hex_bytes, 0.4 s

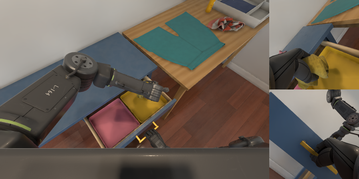R 67 745 125, -42 74 52, -46 -67 58, 0, tips 13 44 100, 18 47 103, 4 42 102, -10 46 101, -23 56 91. L 51 638 347, 0 100 1, 39 1 -92, 16, tips 5 -25 104, 18 -53 106, 3 -54 106, -11 -54 102, -23 -54 91. Base. Head 0 60. Camera 778, 0 87 50, 100 0 0

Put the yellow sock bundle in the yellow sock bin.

800800800800800800FFF8008008008008008008008008008008008008008008007FD7FCB1F800800800FAC800800800800800800800800800800800800800800800800800800800800
